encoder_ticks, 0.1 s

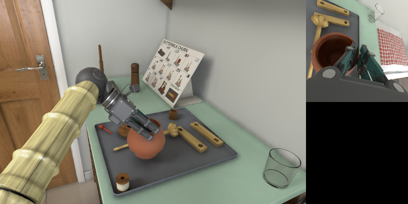R joints 142 94 53 129 50 95 57, 595 -620 154, 50 -54 -67, -54 -81 24, 12. Torso joints 639. Base. Camera 235 -982 521, 63 62 -46, 71 -70 3
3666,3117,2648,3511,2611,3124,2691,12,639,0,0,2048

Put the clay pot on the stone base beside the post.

3669,3116,2651,3514,2616,3125,2694,0,639,0,0,2048
